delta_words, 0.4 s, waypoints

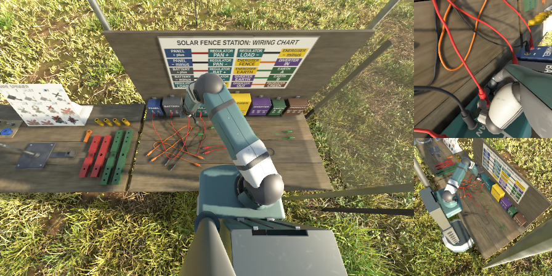R -124 834 601, 35 77 54, -92 39 4, 0, tips 17 37 104, 19 58 107, 7 46 62. Base. Head 0 64. Camera 899, 0 90 44, 100 0 0

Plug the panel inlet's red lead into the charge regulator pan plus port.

R left 2 up 3 away 13 tipaway 0 close 1t503521488i504479486m500500500 B500500500
